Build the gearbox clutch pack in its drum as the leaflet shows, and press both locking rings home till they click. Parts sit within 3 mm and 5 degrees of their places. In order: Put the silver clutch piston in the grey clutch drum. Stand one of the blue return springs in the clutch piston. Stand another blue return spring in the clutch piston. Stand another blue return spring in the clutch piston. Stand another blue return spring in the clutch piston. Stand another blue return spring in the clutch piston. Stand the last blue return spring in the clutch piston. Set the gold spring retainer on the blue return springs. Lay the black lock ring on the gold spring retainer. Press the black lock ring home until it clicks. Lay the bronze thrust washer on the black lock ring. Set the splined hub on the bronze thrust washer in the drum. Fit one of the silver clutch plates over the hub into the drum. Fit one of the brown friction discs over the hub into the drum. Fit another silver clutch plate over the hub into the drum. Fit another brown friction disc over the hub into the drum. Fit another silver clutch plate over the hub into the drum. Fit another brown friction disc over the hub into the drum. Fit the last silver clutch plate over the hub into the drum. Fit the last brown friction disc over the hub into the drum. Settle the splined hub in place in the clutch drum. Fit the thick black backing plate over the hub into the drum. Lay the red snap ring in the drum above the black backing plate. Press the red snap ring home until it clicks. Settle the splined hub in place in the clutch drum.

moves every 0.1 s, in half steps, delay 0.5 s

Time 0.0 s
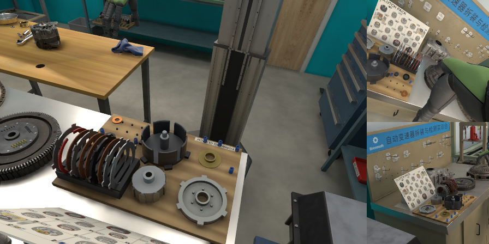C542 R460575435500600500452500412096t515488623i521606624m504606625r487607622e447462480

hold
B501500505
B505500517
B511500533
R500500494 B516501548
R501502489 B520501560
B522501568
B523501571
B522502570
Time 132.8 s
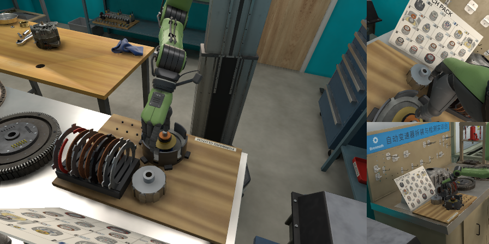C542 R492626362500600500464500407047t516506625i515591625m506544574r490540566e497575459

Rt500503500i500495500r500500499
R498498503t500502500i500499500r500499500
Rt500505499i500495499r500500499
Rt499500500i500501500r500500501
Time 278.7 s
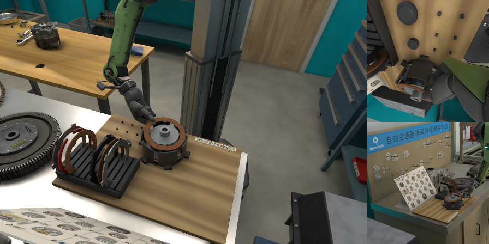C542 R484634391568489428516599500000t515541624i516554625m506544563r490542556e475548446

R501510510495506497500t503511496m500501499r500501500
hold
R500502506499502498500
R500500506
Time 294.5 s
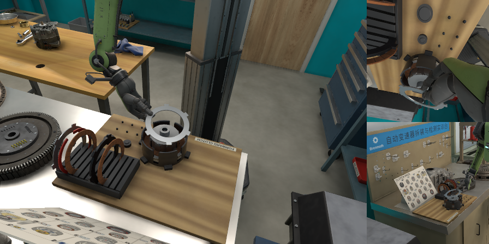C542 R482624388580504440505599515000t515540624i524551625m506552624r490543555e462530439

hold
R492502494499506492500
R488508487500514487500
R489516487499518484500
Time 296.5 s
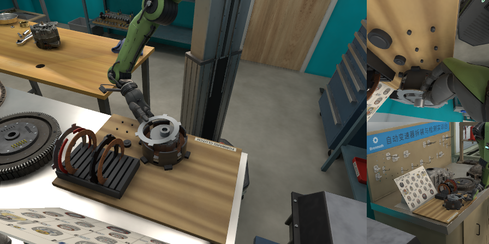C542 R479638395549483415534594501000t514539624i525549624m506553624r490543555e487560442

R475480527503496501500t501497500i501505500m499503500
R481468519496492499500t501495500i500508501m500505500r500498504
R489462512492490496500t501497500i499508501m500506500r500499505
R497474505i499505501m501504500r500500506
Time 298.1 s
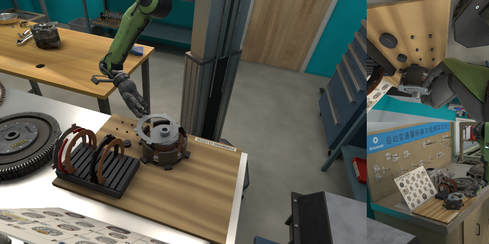C542 R474632401554482418534594502016t515532625i523564626m506561625r490540566e482556445

Rm500501495
Ri499500500
hold
hold
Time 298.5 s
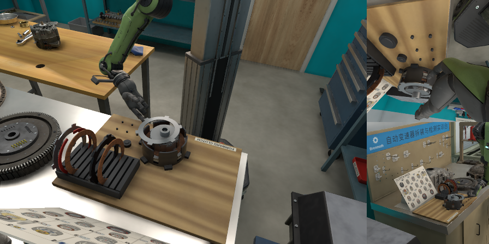C542 R474632401554482418534594502063t515494624i518602625m506542581r490540566e482556445

hold
hold
hold
hold
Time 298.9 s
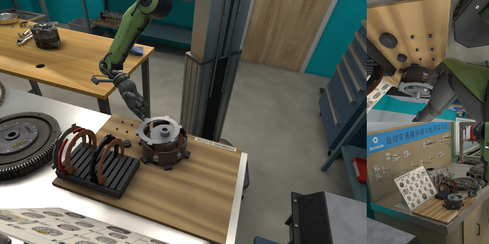C542 R474632401554482418534594502071t515488623i515606624m506544574r490540566e482556445

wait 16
R500506500495496510500t500510501i500496501
R500514500488494523500t500518502i500489502
R501520502486492530500i500489501
R504520501486490530500t500514500i500486500
R508520498490492522500t500511500i500489500
R510518493492496515500t500511500i500488500
R512514486t500511500i500487500
R517510482496500501500t500510500i500488500
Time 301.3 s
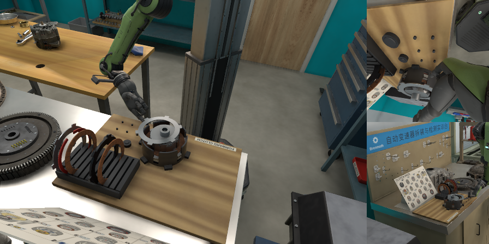C542 R474633401557484420527596499060t516497624i515600625m506544574r490540566e483557445

R519506479495500497500t500508500i500488500
R517502482495500497500t500508500i500489500
R511500488497500497500t500503499i500495499
Rt501517495i502483495m500500498r500501498
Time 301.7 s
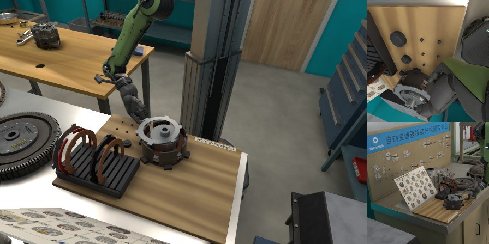C542 R475637401564488424510599492036t515513625i515585625m506544574r490540566e484558445

R500500500t500501500i500497500m500499500r500501500
Rt501513496i502486496m500500499r500500499
Rt499496502i499505502m500500501r500500501
Rt499499502i499501502
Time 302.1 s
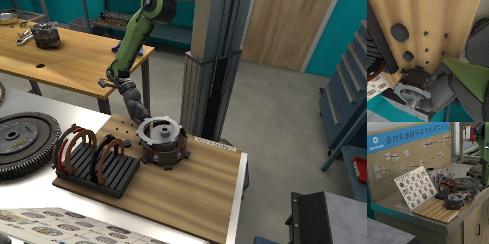C542 R479639397564485425510599489016t515525625i515568625m506544574r490540566e486560443

Rt499497503m500500501r500500501
Rt500502501i500498501
Rt500506500i501495500
Rt500506500i501494500
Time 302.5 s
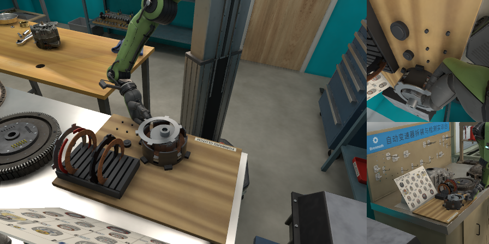C542 R479639396564484424511599489004t516533623i516559624m506543573r490541565e486560443

Rt500506500i501494500
Rt500505500i500494500
Rt500505500
Rt501506498i501494498m500500499r500500499
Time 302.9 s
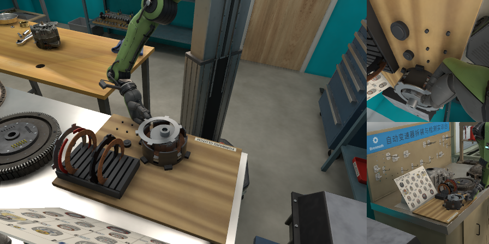C542 R479639396564484424511599489004t515533625i516560626m506543574r490540566e486560443

Rt501510496i502490496m500500497r500500497
Rt501511495i502489495
Rt501512496i502487496m500500497r500500497
Rt501514495i502485495m500500497r500500497
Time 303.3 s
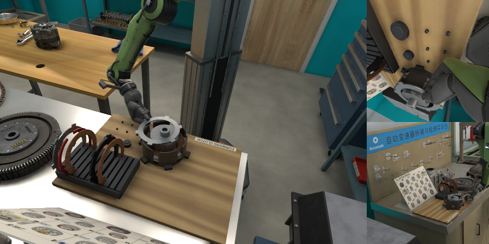C542 R479639396564484424511599489000t515539625i516555626m506543574r490540566e486560443

R504498492506498498500t502521492i504478491m500500497
R510496484511496496500t502524490i504477489m500500497r500500497
R514494483513496496500i505477489m500500497
R517492486511498494500m500500497r500501497
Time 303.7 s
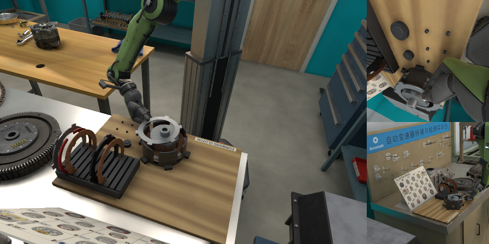C542 R479639396564484424511599489000t515540624i517553626m506544572r490540564e486560443

R515494489507498496500t503524490i504477489m500500497r500501497
R513498489504498499500
R508498493m500501498r500501498
R506500494
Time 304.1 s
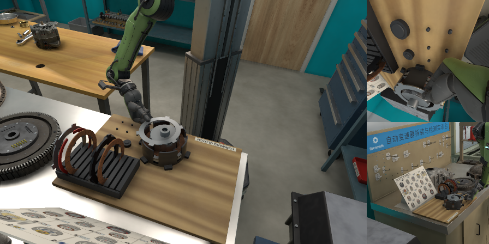C542 R481638394565487425513599494000t515540624i517552626m506544568r490541560e481555445

R506502494
R506502494
R503506497500502500500
R500508500
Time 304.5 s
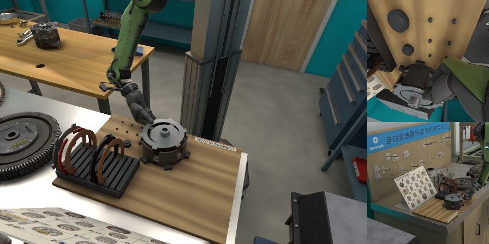C542 R483638392565490425515599499000t515540624i517552626m506544564r490541557e478552446

R501506502499502498500
hold
hold
hold
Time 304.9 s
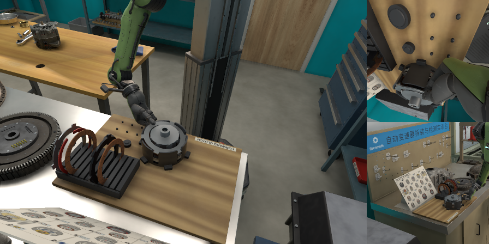C542 R485638391565490425514599499000t514540625i517552626m506545563r490542556e478552446

R497504497509500508500
R494506494517500515500
R494504494521500521500
R496504495524500522500t506525489r500501500
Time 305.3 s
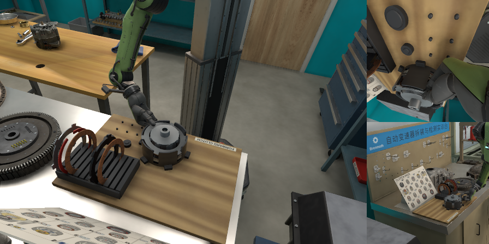C542 R485639391564490424515599499000t514540625i517552626m506545563r490542556e479553446

R500502500524500522500
R503498503521500521500
R503496503512500513500
hold
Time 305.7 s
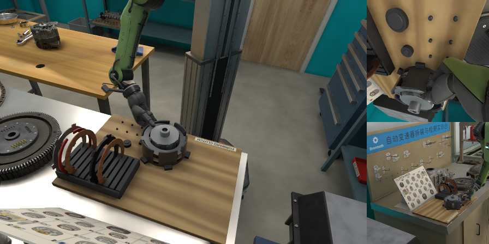C542 R484640391564498423509599505000t514540625i517551626m506545563r490542556e476549447

hold
hold
R499498503500498500500t503518493i503482492
R497496505t501506498i501494498
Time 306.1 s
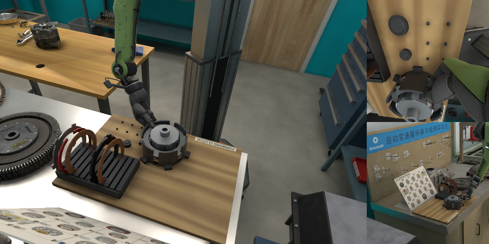C542 R484641391562520424494598521000t515541624i517552626m506545563r490543556e468539448

R494494508502496499500t500499500i500501500
R492494513t500498500i500502500
R486498517t500497500i500502500
R483498518500498500500t500496500i500503499
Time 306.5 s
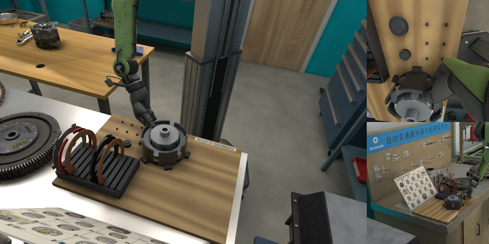C542 R484641391562523425492597523000t515541624i517552626m506545563r490543556e467537448

R481490519499494498500t500494500i499506499m500500502r500498504
R480478517498488494500i499506499m500499507r500499505
R483458512497480490500i499504500m500499505r500499505
R483440507496474487500i499501500r500499506
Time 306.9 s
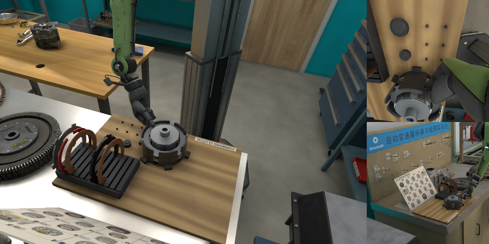C542 R483640393563523426492597523000t515539624i517556626m506545563r490543556e466536448

R488436508495472485500m500499504
R492444507498476486500i500499500r500499504
R495466506499484492500i500499500
R499486503499494496500m500500502
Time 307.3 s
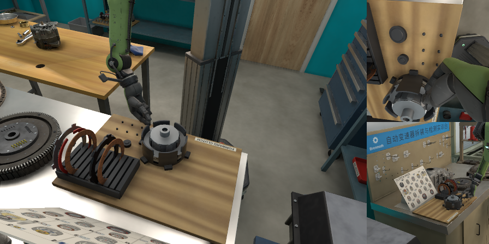C542 R480637396567521429493597522003t515534624i516561625m506544566r490542559e465534448

Ri500499500m500501502
hold
R502500499
Rt500495501i500507501m500500504
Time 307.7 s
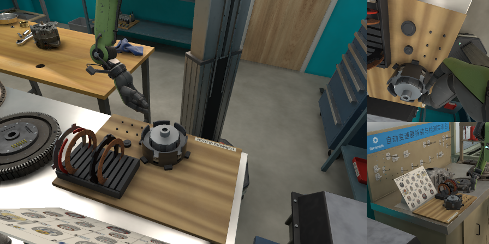C542 R477625399580513442498598519004t515533624i515562625m506543571r490541565e461526443

Rt500482503i500521503m499503521
Rt500467501i503533501m498523542
Rt500462498i506535498m497551545
Rt500472496i508525496m501558528
